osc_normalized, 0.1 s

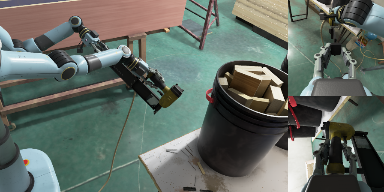R 758 -171 895, 63 -57 -53, -59 10 -80, 35. L 586 71 942, 36 -83 -43, -79 -52 33, 30. Camera 162 -917 1645, 43 62 -66, 86 -49 10

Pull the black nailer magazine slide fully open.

[0.000, 0.000, 0.000, 0.000, 0.000, 0.000, 0.99, 0.000, -0.001, 0.003, 0.000, 0.000, 0.000, 1.00]
